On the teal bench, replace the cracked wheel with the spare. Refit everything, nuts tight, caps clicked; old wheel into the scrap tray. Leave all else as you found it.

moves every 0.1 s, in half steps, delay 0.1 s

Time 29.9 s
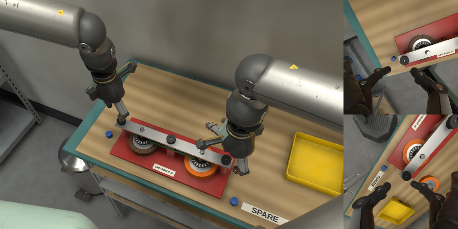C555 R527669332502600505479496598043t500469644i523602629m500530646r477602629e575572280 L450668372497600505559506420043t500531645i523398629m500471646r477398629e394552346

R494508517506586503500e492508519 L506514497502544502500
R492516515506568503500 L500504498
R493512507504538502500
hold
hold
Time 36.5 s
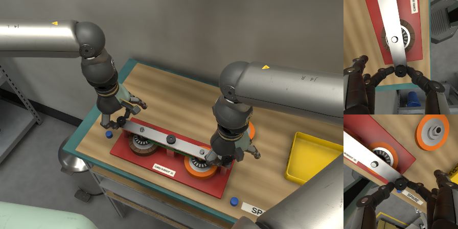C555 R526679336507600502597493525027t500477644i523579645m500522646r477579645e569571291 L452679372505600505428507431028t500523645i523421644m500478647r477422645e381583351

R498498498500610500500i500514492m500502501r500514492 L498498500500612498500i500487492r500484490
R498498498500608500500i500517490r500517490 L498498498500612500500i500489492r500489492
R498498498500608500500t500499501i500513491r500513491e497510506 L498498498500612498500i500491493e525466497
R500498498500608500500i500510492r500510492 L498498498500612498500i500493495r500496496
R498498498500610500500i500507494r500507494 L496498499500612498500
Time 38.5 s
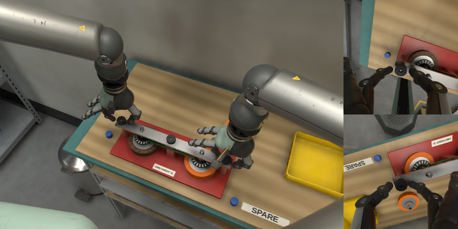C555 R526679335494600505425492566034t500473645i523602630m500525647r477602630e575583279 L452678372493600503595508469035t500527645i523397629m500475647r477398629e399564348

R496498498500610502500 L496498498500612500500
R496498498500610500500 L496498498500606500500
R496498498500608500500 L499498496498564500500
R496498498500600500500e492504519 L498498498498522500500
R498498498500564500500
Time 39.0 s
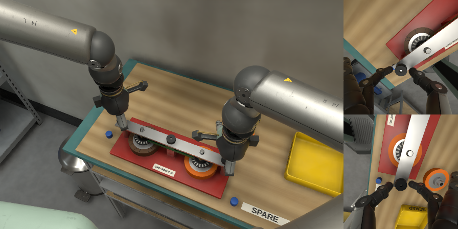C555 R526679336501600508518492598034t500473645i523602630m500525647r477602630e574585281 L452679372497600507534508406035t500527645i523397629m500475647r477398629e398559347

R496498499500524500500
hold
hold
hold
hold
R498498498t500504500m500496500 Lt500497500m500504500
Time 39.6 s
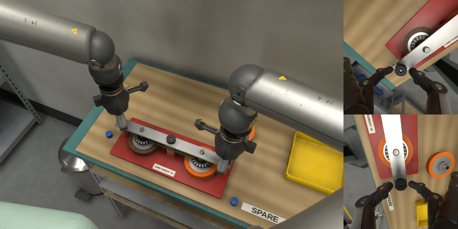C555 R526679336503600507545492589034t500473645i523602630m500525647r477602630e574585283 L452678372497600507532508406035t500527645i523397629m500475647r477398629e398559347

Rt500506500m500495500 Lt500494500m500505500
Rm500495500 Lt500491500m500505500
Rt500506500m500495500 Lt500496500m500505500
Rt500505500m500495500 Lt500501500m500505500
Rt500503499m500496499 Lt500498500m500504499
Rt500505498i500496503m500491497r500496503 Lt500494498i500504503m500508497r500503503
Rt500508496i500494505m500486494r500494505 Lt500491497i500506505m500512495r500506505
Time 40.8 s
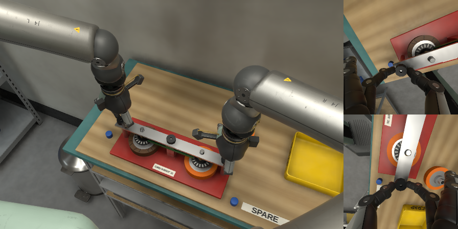C555 R526679336500600508503492600021t500480645i523594636m500519646r477594636e575585281 L452679372494600505571508430023t500522644i523405636m500481646r477405635e398563348

R498498498500388500500 L498498498502384500500i500506504
R498496498500388500500i500495503r500495503e499488504 L498498498502384502500i500507504r500505503
R498496498500390500500i500493504r500493504 L498498498500384500500i500507504
R496498498500388500500 L498498498500384500500
R496498498502388498500 L498498498500386502500t500492498r500503502e498520502
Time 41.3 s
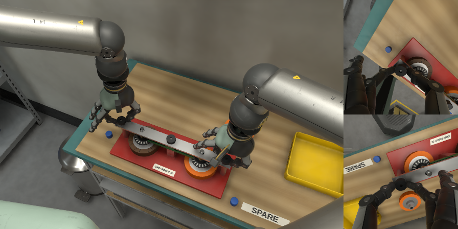C555 R526679336493600504416492553021t500480645i523585642m500519647r477585642e575582280 L452679372493600498595508530023t500521644i523416642m500481646r477414641e395573350

R496496498502390498500 L498498498500386502500i500503501r500503502e496510503
R496498498500390500500 L498496498502386500500e485506504
R496498498500390500500i500498501r500498501 L496498498502384500500i500502501r500500499
R496498498500390498500e484486530 L496498498500386500500i500502501r500499499e479510503
R496498498500390498500 L496498498500386500500r500500499
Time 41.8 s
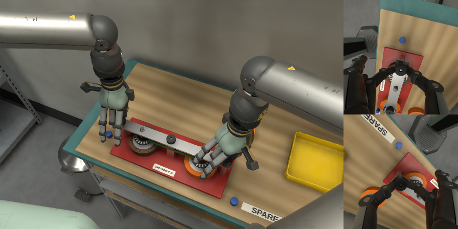C555 R526679336492600497412492453021t500480645i523580644m500519646r477580644e573580284 L452679372499600493518507598022t500521644i523421644m500481646r477417643e390578351

R497498496500388498500 L497498496500384502500r500503502
R497498496500390498500 L497498496500386502500e476526499
R499498496500388498500 L499498496500384500500r500504502
R499498496500390500500e485484522 L499498496500386500500r500501500
R499498496500392500500 L499498496500386500500
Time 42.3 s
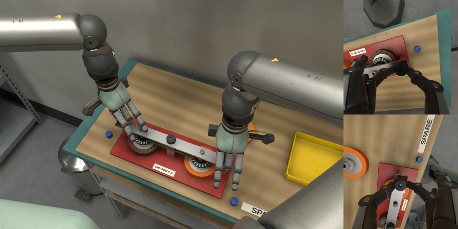C555 R526679336500600492496492400021t500480645i523579645m500518646r477579645e570577290 L451678372506600496421507561022t500521645i523422645m500482646r477419645e382583351

R499498496500392498500 L499498496500386500500r500501500
R499498496502394498500 L499498496500390500500e496510499
R498498498500394500500 L499498494500390500500e500500500
R499498496500394500500e495484505 L501498494500390500500e508494501
R498498498500396500500 L501498496500392500500e518486502
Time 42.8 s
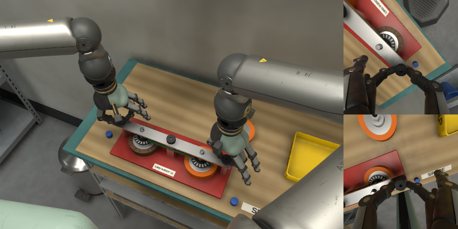C555 R526679336506600495583492444021t500480645i523579645m500518646r477579645e568574293 L451678372507600503408508461022t500521645i523422645m500482646r477421645e379588351

R498498498500394500500 L501498496500390502500e524486501
R498498498502394500500 L501498496500402500500
R498498498502392500500 L498498498500446500500
R499496496500404498500 L498498498500482500500
R498498498500444498500
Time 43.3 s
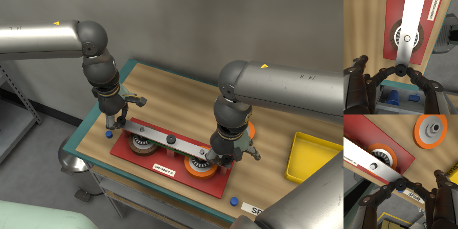C555 R526679336507600503592493539021t500480645i523579645m500518646r477579645e569570291 L451678372502600507468508405022t500521645i523422645m500482646r477422645e382587351

R496498498500482500500
hold
hold
R498498498500504500500t500506498m500491497 L499498496500504500500t500495498m500508497e504488501
R498498498500506500500t500501500m500498500 L498498498500506500500t500499500m500502500e504484501
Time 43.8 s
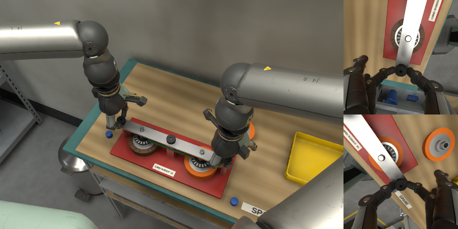C555 R526679336506600504580492560021t500480645i523579645m500519646r477579645e570570290 L451678372502600507469508405022t500521645i523422645m500482646r477422645e382587351

R498498498500508500500t500499500m500501500 L498498498500508500500t500501500m500499500e504484501
R498498498500518500500 L498498498500518500500e502486500
R498498500500556500500t500499500m500501500 L498500498500554498500t500501500
R496498499500594500500t500499500e488504519 L496500499500592498500t500501500m500500499e494474499
R496498501500614500500t500496500m500504500 L496498499500610500500t500504500m500497500
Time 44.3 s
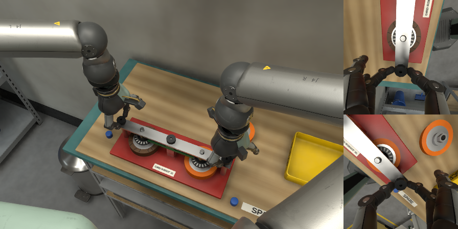C555 R526679335507600503591493541025t500478645i523579645m500521647r477579645e569571291 L452678372504600507449508414026t500522645i523422645m500479647r477422645e382583351

R498498500500618500500t500494499i500510495m500505499r500510495 L496496501500612500500t500505500i500490495m500495500r500490495
R498498498500614500500i500514492r500514492 L496498499498610498500i500485491r500484491
R500498498500614500500t500497500i500513492m500502500r500513492e495508507 L496498499498610498500t500502500i500485491r500482488
R498498498500614500500t500499500i500508494r500508494 L496500498500610498500i500487491r500487491
R498498500500616500500i500508494r500508494 L498498500500612498500i500490492r500491493
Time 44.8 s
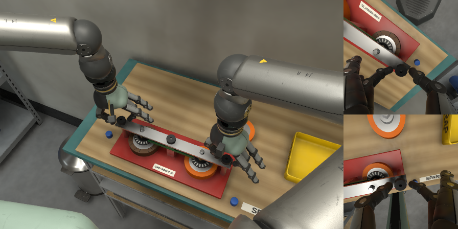C555 R526679336506600495580492440035t500473645i523591638m500525646r477591638e568573293 L451678372508600499400508499035t500527645i523410638m500475646r477408637e382576351

R498500498500616500500i500508493r500508493 L498498498500612500500i500492494r500494495
R500498500500616500500i500507494r500507494 L498496500500612500500i500495496
R500498498500618502500e508510487 L498498498500614498500e525488497
R498498498500616500500 L498498498500612498500e546466490
R498496498500616500500i500504496r500504496 L496500499500612500500i500498498
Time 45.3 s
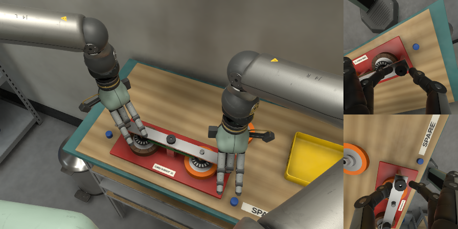C555 R526679336498600492482492402036t500472645i523599632m500526647r477599632e570577290 L452678372504600493452508587035t500527645i523399630m500475646r477398629e389570350

R499496496500616502500 L498496500500612500500e539486491
R499498496500618502500i500503497 L499498496500614498500e523510497
R496498498500616500500i500502498 L498498498500612498500e516510498
R496498499500616500500 L498498500500612498500e521506497
R498498498500618500500 L496500498500614500500e519502496
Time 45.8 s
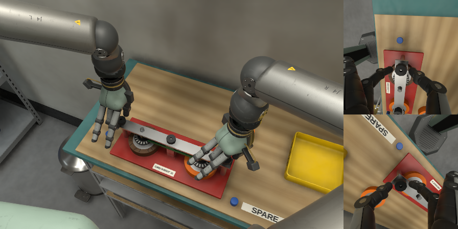C555 R526679336492600498404492472036t500472645i523599633m500526647r477599632e574580283 L452678372496600494553508585035t500527645i523399631m500475646r477398629e398565348

R499498496500618500500i500502498 L497500496500612500500e512502498
R499498496500618502500 L499498496500612500500e510500497
R497498496500618502500i500505496 L499498496500614498500e508494497
R496498498500616500500 L496498498500612498500e498496500
R496498498500618500500 L496498498500614500500e490502503
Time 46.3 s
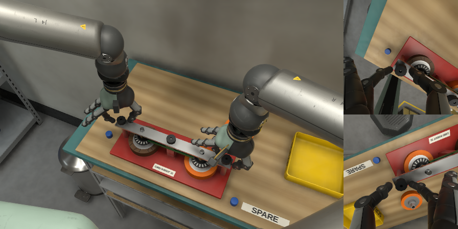C555 R526679336495600506432492573036t500472645i523597634m500526647r477599632e576583279 L452678372492600501600508495035t500527645i523399631m500475646r477398629e400564348

R494498499500618500500 L496500498498614500500
R494498499500618502500i500502498 L496500499498614500500
R496500498500612502500e489504521 L496498498500608498500
R500498498500572500500 L497496496500568498500
R498496498500528500500i500503498 L496498498500526500500
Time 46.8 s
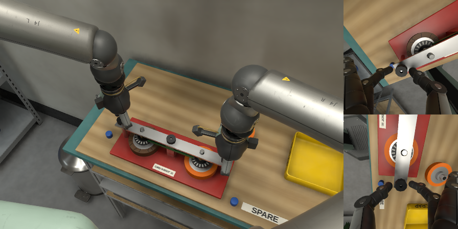C555 R526679336502600507533492594036t500472645i523601631m500526647r477599632e574585282 L452679372496600507545508411035t500527645i523399631m500475646r477398629e399559347

L496500498500504500500
Ri500502498
Rt500501500m500499500r500504497 Lt500498500i500498498m500501500
Rt500504500m500495500 L498498500t500495500m500504500
Rt500508500 Lt500495500m500505500
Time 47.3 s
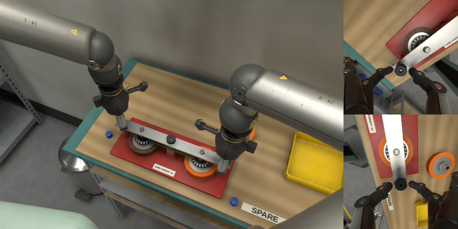C555 R526679336503600507545493589035t500472645i523603629m500525647r477599632e574585282 L452678372497600507534508406035t500527645i523399631m500475646r477398629e399558347

Rt500509500m500495500 Lt500495500
Rt500504500m500495500 Lt500495500m500505500
Rt500499500m500499500 Lt500500499m500505500
Rt500502499i500498502m500494498r500499501 Lt500499500m500501500
Rt500506498i500494505m500489496r500496504 Lt500495498i500498498m500505498r500501501
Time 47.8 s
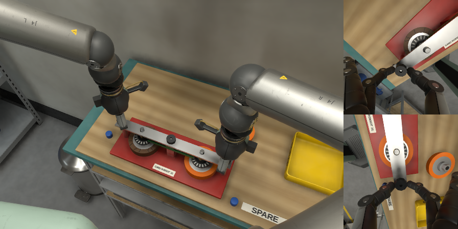C555 R526679336503600507544492589025t500478645i523603629m500521647r477603629e574585282 L452678372497600507534508406025t500523645i523400631m500480647r477398629e399558347

Rt500508498i500494505m500489496r500494505 Lt500491498i500501501m500509497r500505504
Rt500504499i500494505m500494498r500493506 Lt500489497i500505504m500512496r500506505
R496498498500496498500t500503499i500494505m500496499r500495504 L496498498500496500500t500490497i500507505m500512496r500506505
R496498498500460498500i500494505m500495499 L498498498500458500500i500507505r500506505
R498498498500416500500i500496503 L498498500500412500500i500507505r500507505
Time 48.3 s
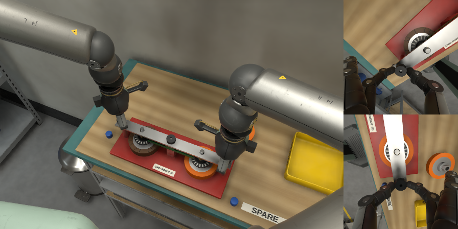C555 R526679336503600507540492591023t500479645i523595636m500520646r477594636e574585283 L452678372497600507539508408022t500521645i523406636m500481646r477404634e399558347

R500498498500394500500t500504499i500499500m500493498 L498496498502390500500i500507504m500512496r500507505
R498498498500390500500m500492498e505492491 L498498498502386500500i500507504r500507504
R498498498500388500500t500505498i500501499m500491497r500498501 L498498500500384500500i500505503r500507504
R498498498502390500500t500506498i500501499m500490496r500497502 L498496500500386500500i500506503r500507504
R498498498502390500500t500507498i500501499m500488496r500495503 L498498498500386502500r500507504
